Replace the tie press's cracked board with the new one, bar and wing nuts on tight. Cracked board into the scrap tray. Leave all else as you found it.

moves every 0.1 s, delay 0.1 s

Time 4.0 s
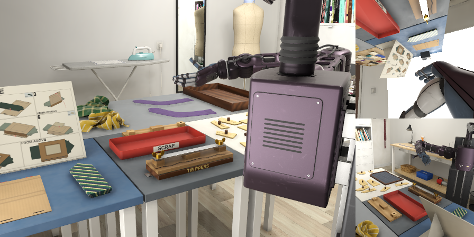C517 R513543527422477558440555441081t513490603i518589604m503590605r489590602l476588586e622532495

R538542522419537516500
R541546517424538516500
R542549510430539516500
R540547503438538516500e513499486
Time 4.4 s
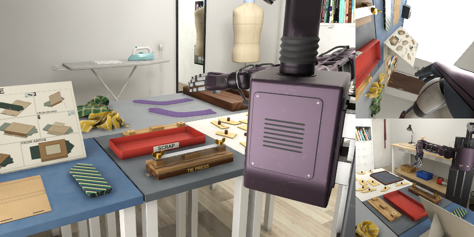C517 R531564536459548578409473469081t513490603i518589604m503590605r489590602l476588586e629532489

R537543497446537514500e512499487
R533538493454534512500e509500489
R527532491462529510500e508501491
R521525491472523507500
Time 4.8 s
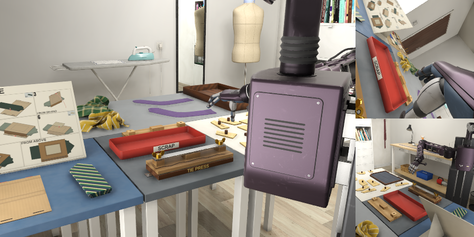C517 R546583533476588542421458544081t513490603i518589604m503590605r489590602l476588586e634532483

R514517493481516504500
R508510495489509502500
hold
hold
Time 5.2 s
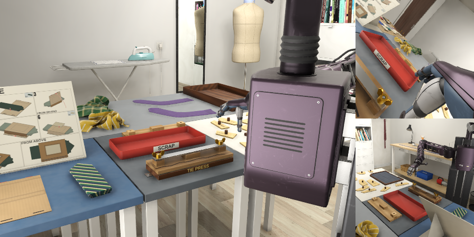C517 R552589530476594524435467568081t513490603i518589604m503590605r489590602l476588586e636532481

hold
hold
hold
R498500499
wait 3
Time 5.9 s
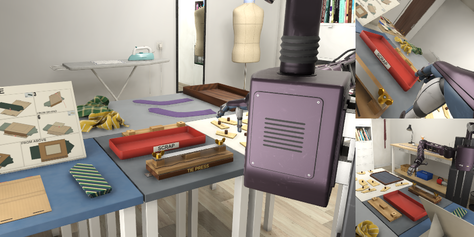C517 R552589530477594524434467568081t513490603i518589604m503590605r489590602l476588586e636532481

Rt506503501i500503499m500501500
Rt531522501i501508497m500508499r500503499
Rt548548489i503520488m500521494r499510496l498504498
Rt542569472i504526481m500528489r497523487l495508494
Rt509574461i504523481m500525486r496526483l492513489
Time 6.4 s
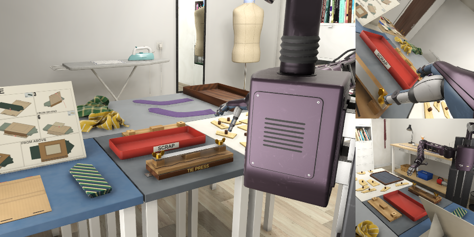C517 R552589530477594524434467568070t554521600i519601598m503605602r489597600l475589585e636532481

Rt488552469i502514487m500518487r497516489l492512488
Rt482527485i501504496m500508493r499508493l495506494
Rt490508496i499500500m500501499r500503497l498502498
Rt495495505i494480515m500479513r500493505l499499500
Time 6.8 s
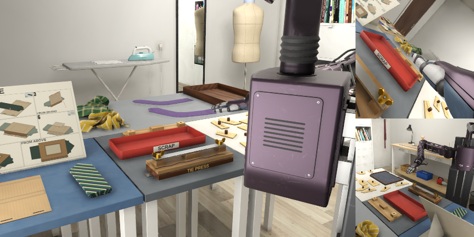C517 R552589530477594524434467568025t552584564i522617586m503627588r486619585l468600575e636532481

Rt493482510i492452522m500435512r502455517l502480511
Rt485471509i494434516m501420485r505422497l509446507
Rt476464500i498449505m502438463r506429465l513437481
Rt477469496r503461457l510457463
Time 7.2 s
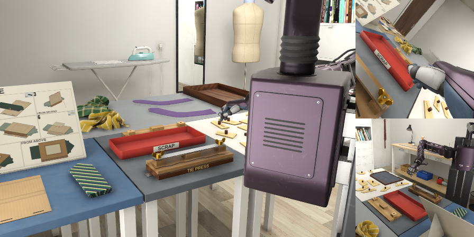C517 R552589530477594524434467568000t539564574i513561608m504551591r490555594l474561588e636532481

Rt484480494r501491473
Rt493492496m501498494
Rt497498499i500497499m500499495r500500497l501500496
R497507497t498498499i500495499
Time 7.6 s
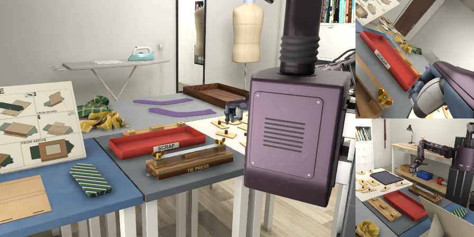C517 R552589530477594524434467568000t520539568i514545606m505537565r491533557l481533551e636532481

R495519493m500500498l500500499
R494528490
R494531490
R494528492
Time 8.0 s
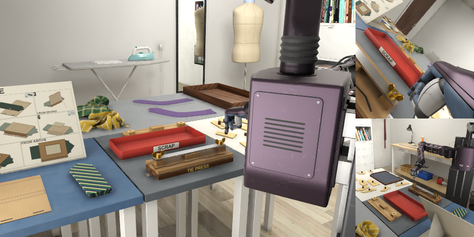C517 R550598527477594524434466568000t518537567i515539604m505536562r492534556l481533550e636537483

R495523497
R497516502
R499507508
R499501511
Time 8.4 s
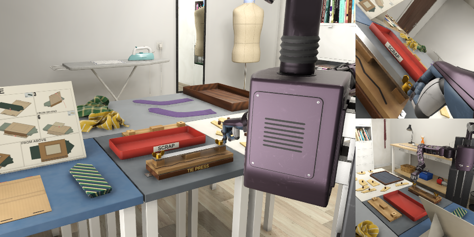C517 R549606527477594524434466568000t518537567i515539604m505536562r492534556l481533550e633543486

R497499512
R496499509i500501501
R496500505
hold
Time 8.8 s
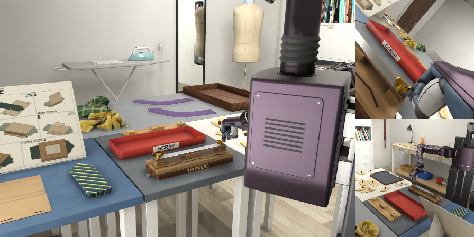C517 R548606531476594524434466568000t518537568i515536603m505536562r492534556l481533550e632543488

Ri499506502
R499500500i498507503
Ri498508503
hold
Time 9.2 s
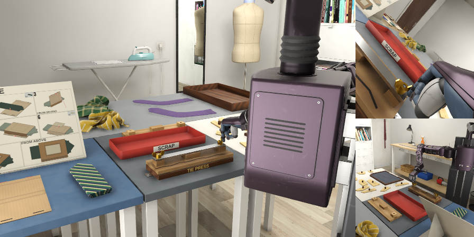C517 R548606531477594524434466568000t518537567i515538604m505536562r492534556l481533550e631543488

R497500501
R493500504i499505502
R487500505
R480500501
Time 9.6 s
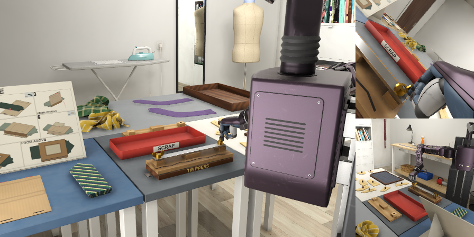C517 R547606533477594524435466568000t518537567i514540605m505536562r492534556l481533550e631543489

R478500494
R484499483i499505501
R494499476
R507499476
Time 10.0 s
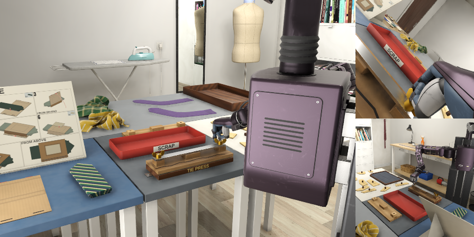C517 R540606529477594524434467568000t518537567i514543605m505536562r492534556l481533550e626544493

R517499483
R523500494i500501500
R523500506i500499500
R517500518
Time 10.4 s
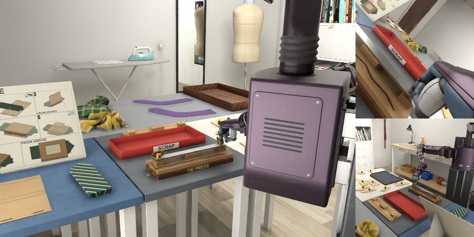C517 R547606524476594524434466568000t518537567i514544606m505536562r492534556l481533550e631543488

R507500524i500499500
R493500524i500499500
R482500518
R475499506i499502501
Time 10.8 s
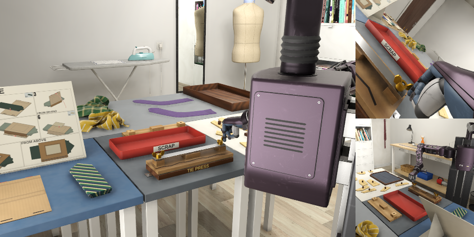C517 R548606533477594524434467568000t518537567i515538604m505536562r492534556l481533550e632542487

R475499494
R481499482i499503501
R491499476i499503501e500505499
R504499476
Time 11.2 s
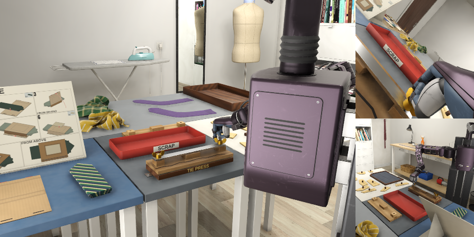C517 R540606530477594524434467568000t518537567i514542605m505536562r492534556l481533550e626543493

R515499481i500499500
R523500491
R523500503
R519500516i501495498
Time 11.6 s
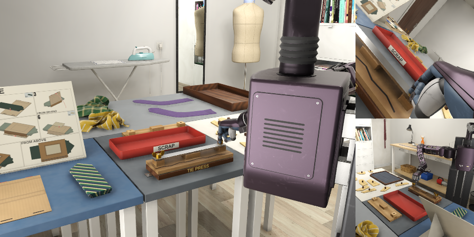C517 R546606524476594524434466568000t518537567i514545606m505536562r492534556l481533550e631543488

R510500524i500497499
R497500525i500497499
R484500519
R476499509i500499500
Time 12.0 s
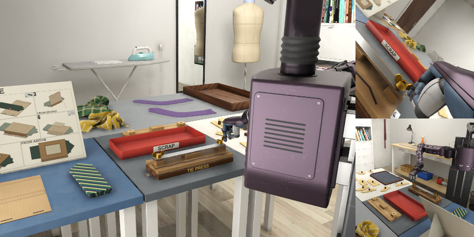C517 R549606532477594524434467568000t518537567i515537603m505536562r492534556l481533550e632542487

R475499498i499503501
R479499486
R488499478
R500499474i499502501
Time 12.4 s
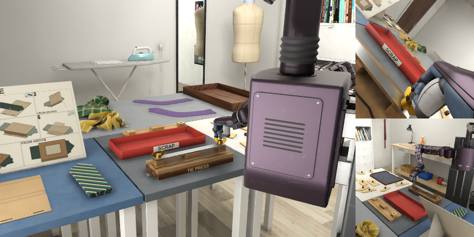C517 R541606532477594524435467568000t518537568i515538604m505536562r492534556l481533550e626543493

R512499478i499503501
R521500487
R524500499
R520500512
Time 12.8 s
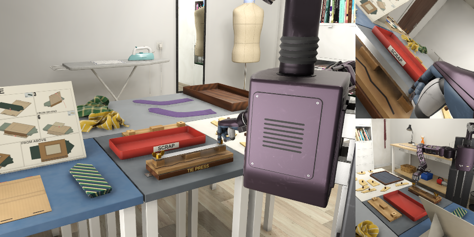C517 R546605524477594524434466568000t518537567i514544606m505536562r492534556l481533550e630542489

R513500521i500497499
R501500525i500498499
R488499522
R478499512
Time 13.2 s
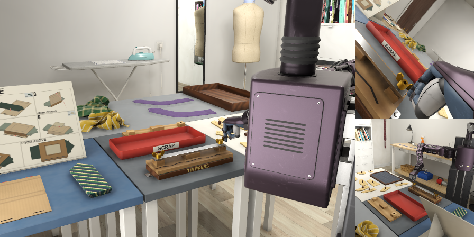C517 R549605532477594524434466568000t518537567i515537603m505536562r492534556l481533550e632540487

R475500500i499504502
R477500488
R485499480i499503501
R497499475
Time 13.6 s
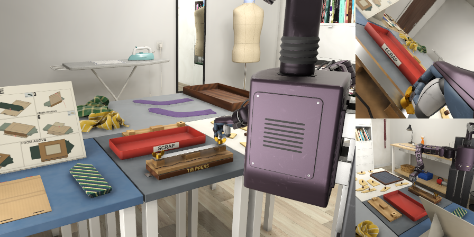C517 R541605531477594524435467568000t518537567i514541605m505536562r492534556l481533550e626542493

R509499477
R519499485i500496499
R523500496i501494498
R522500509i501494498e515498484
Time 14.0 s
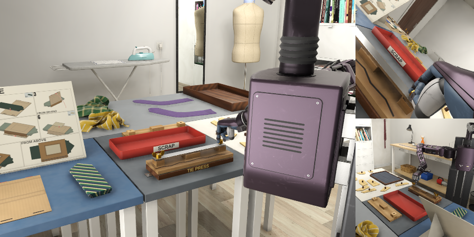C517 R545605524477594524434466568000t518537567i514544606m505536562r492534556l481533550e629541490

R516500519i500497499
R504500525
R491500523i500501500
R480501515i500501500
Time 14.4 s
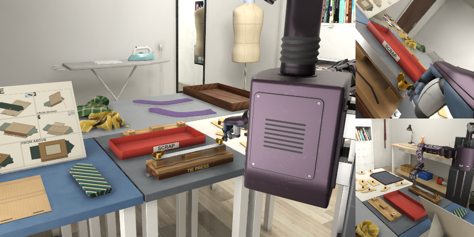C517 R550605531477594524434466568000t518537567i515539604m505536562r492534556l481533550e633540486

R476500504
R480499492i500501501
R486499485
R494499484i499502501
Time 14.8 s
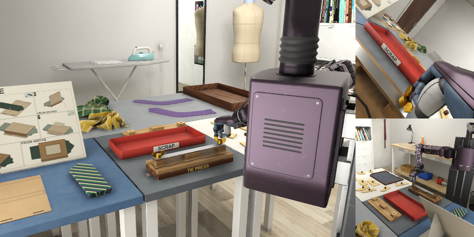C517 R542605532477594524434467568000t518537567i515540605m505536562r492534556l481533550e627542493

R499499489i499500500
R500500494i500499500
hold
R499500499
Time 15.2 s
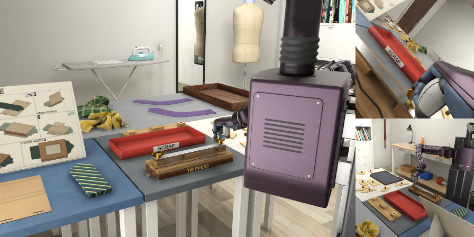C517 R541605528477594524435467568000t518537567i514540605m505536562r492534556l481533550e626542493

hold
hold
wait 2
R500500499
hold
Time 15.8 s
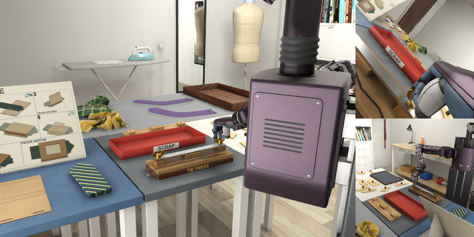C517 R541605528477594524434467568000t518537567i514540605m505536562r492534556l481533550e626542493

hold
hold
hold
R498497502
R497493505
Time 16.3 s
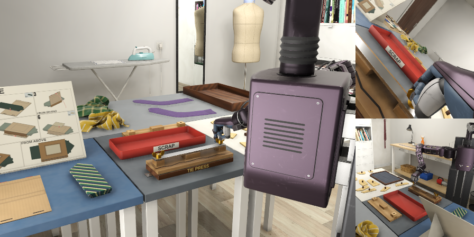C517 R541605528477594524434467568000t518537567i514540605m505536562r492534556l481533550e627542493

R496484503
R493476497500499500500
R480480487500497500500
R466490478500494500500
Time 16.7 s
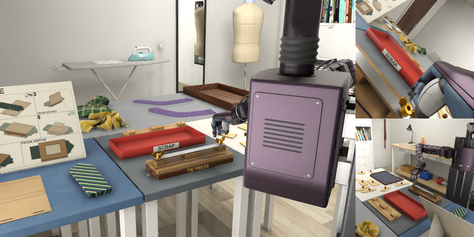C517 R539599529477594524434467567000t518537567i514540605m505536562r492534556l481533550e627541492

R457497474500493500500
R456499473500493500500
R457498473500493500500
R457498472500492500500
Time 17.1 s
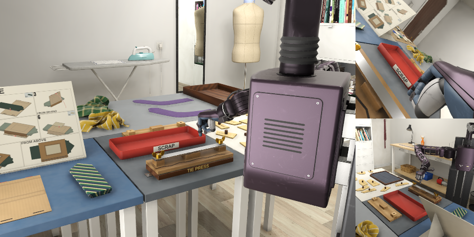C517 R524597520475594522428467561000t518537567i514540605m505536562r492534556l481533550e617543500

R457498473500492500500
R457498473500492500500
R458498473500493500500
R461498474500493500500e457505510
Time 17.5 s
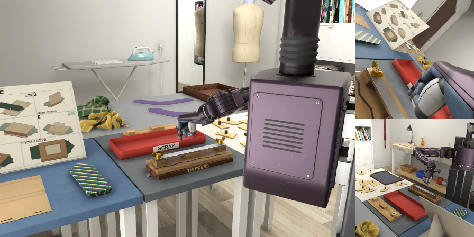C517 R506596509473594518422467553000t518537567i514540605m505536562r492534556l481533550e600547508

R475498483e473500506
R490499493
hold
hold
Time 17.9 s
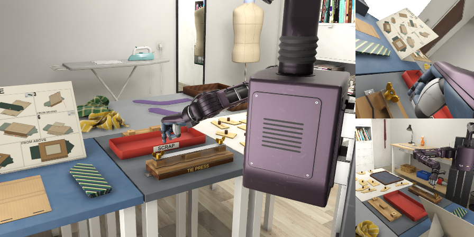C517 R495596502472594517419467548000t518537567i514540605m505536562r492534556l481533550e587549511

hold
R498510489
R497521481500499501500
R496526484
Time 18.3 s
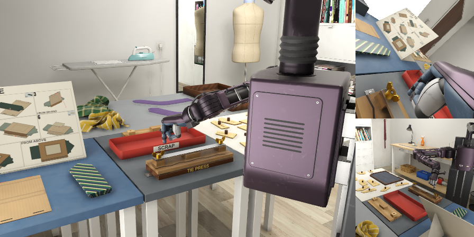C517 R495596502472594517419467548000t518537567i514540605m505536562r492534556l481533550e586549511

R497523492
R499514502
R501505509
R499500512
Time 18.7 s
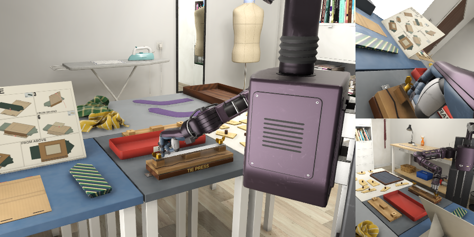C517 R494606498471594516419467548000t518537567i514540605m505536562r492534556l481533550e583554511

R496499511
R496499508
Ri499503501
Ri499504501
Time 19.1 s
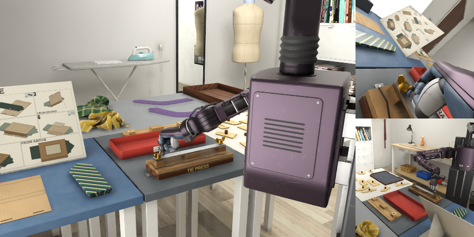C517 R493606502471594516419466547000t518537567i515537604m505536562r492534556l481533550e584554511

hold
hold
hold
R498499500i499504502
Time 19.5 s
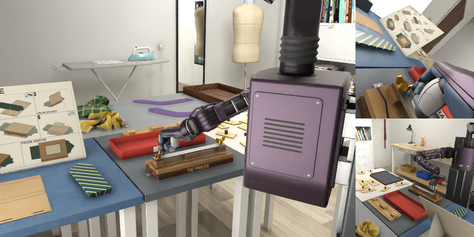C517 R493606502471594516419466548000t518537567i515537603m505536562r492534556l481533550e584553511

R494500503i499505502
R488500505i499504501
R482500502i499504501
R479499495
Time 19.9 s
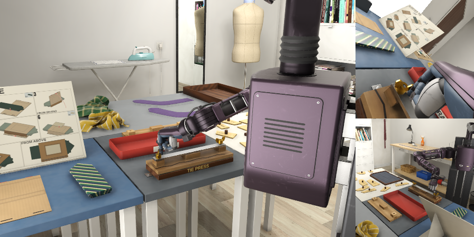C517 R491606503471594516419466548000t518537567i515538604m505536562r492534556l481533550e583554511

R483499484i499505502e479501501
R493499476
R506499476i500501500
R517499482
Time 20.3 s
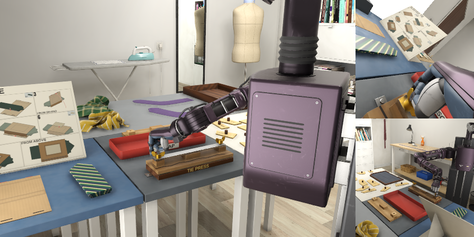C517 R485606499471594516419466548000t518537567i514545606m505536562r492534556l481533550e575555512

R524500493i500497499
R525500505i501496499
R518499516i501495498
R508500524i500496498
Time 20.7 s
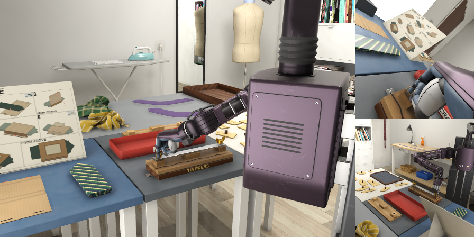C517 R493606495470594516419466547000t518537567i514545606m505536562r492534556l481533550e581555511

R495500525i500497499
R483500519i500498500
R476499507i500499500
R475499495
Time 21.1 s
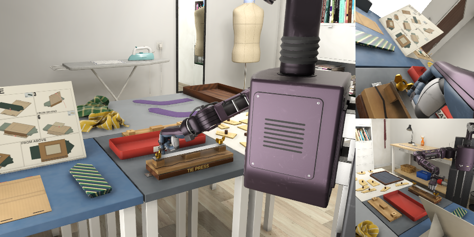C517 R493606504471594516419466548000t518537567i515537603m505536562r492534556l481533550e584553511

R482499484i500500499e476503500
R491499476i500501500e482502500
R504499475
R515499479i500500501
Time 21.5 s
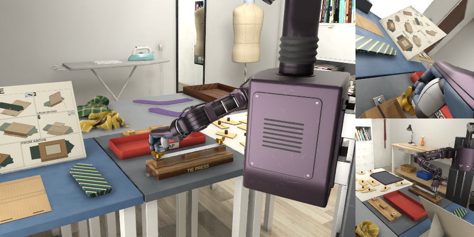C517 R485606500471594517419467548000t518537567i515537603m505536562r492534556l481533550e575555512

R523499490i501495498
R525500502
R519500514i501493497
R510499521i500496498
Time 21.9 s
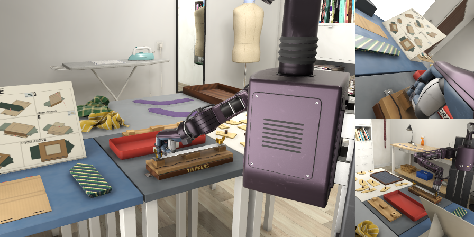C517 R492606495471594516419466548000t518537567i515538603m505536562r492534556l481533550e581555511

R496499523i500497499
R485500519i500498499
R477500509
R475500497
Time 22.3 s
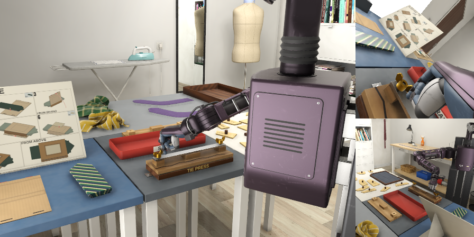C517 R493606504471594516419466548000t518537567i516531600m505536562r492534556l481533550e584553511

R480499485e476502501
R488499476i499503502e479502500
R502499473i500501500
R514499476
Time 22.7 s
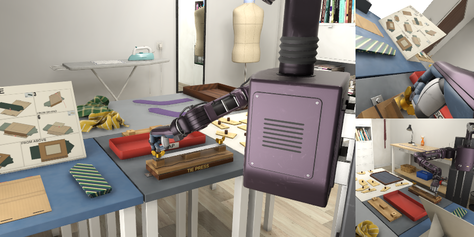C517 R485606500471594517419466548000t518537567i515534602m505536562r492534556l481533550e576554512

R522499487
R525500499i500498499
R520500512
R512499520i501494498
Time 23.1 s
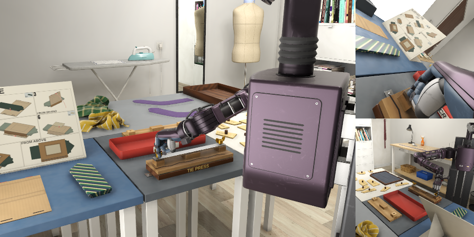C517 R492605495471594517419466547000t518537567i515537603m505536562r492534556l481533550e580555512

R499499524i500496499
R487499521i501496498
R478500511i500498499
R475500499
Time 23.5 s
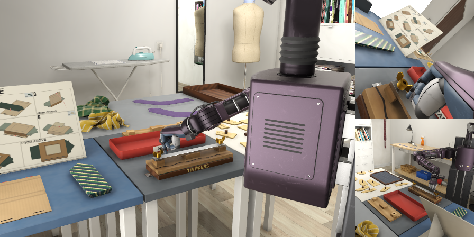C517 R493605503471594516419466548000t518537568i516531600m505536562r492534556l481533550e585553511

R478500486i500499500e474502501
R486499476i501498499
R499499471i500502501
R512500473
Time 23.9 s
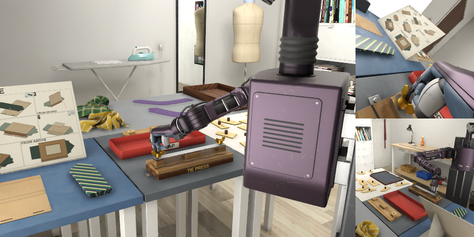C517 R486605503471594517419466548000t518536568i517531601m505536562r492534556l481533550e576554512

R521499484i500497499
R525499497i500497498
R521500511i500498499
R514500520i499500499
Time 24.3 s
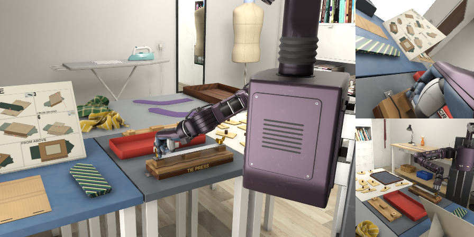C517 R492605495471594517419466547000t518537568i516534602m505536562r492534556l481533550e580555512

R501500523i498503501
R489500521i498504501
R478500512i497505502
R475500501i498505502
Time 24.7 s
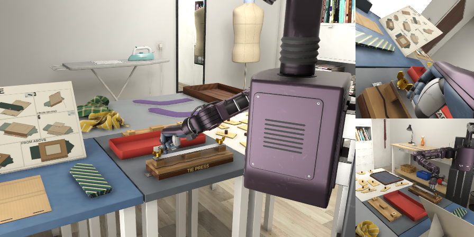C517 R494605503471594516419466548000t518537567i516534602m505536562r492534556l481533550e585553511

R480499489i499504502e476500501
R488499483i499503502e481501500
R496499482
R502500486
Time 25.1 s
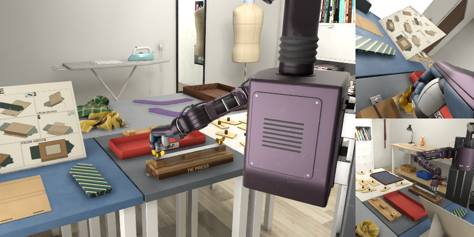C517 R486605501471594517419466548000t518537567i514540604m505536562r492534556l481533550e576553512

R503499492
hold
hold
hold
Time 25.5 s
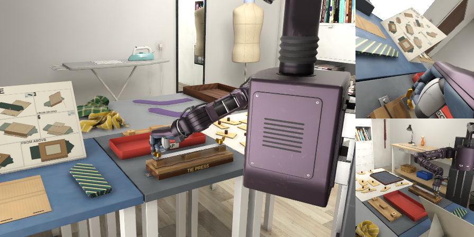C517 R486605498471594516419466548000t518537567i514540605m505536562r492534556l481533550e575554512

R498498502
R497494504
R498485503500500499500
R501478502499500498500
